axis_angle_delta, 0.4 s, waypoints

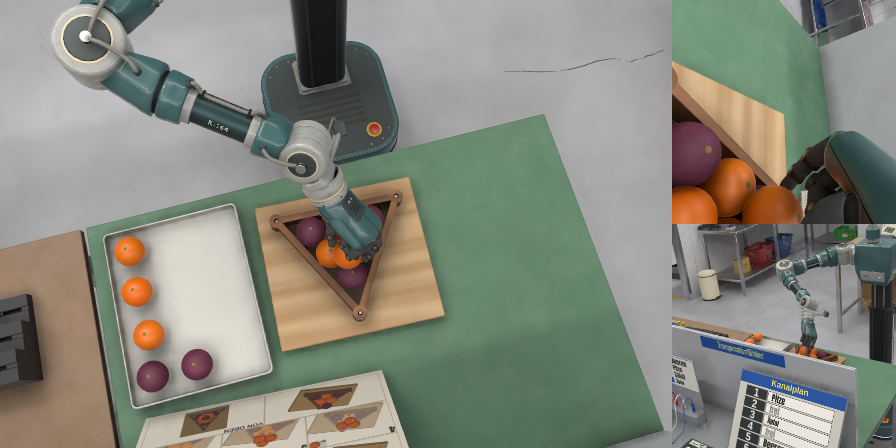R 613 -116 98, 33 -26 -90, 63 78 0, 29, tips 16 17 124, 15 77 125, 7 45 63, -10 43 56, -22 42 51. Base. Camera 813 -193 1100, -24 6 -97, 25 97 0

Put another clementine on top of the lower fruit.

position: 0.0 0.0 -0.1; gripper: 3.4; thumb: 0.0 -0.2 0.0; index: 0.0 0.3 0.0; middle: 0.0 0.0 0.0; ring: 0.0 -0.1 0.0; little: 0.1 -0.1 0.1
base: 0.0 0.0 0.0
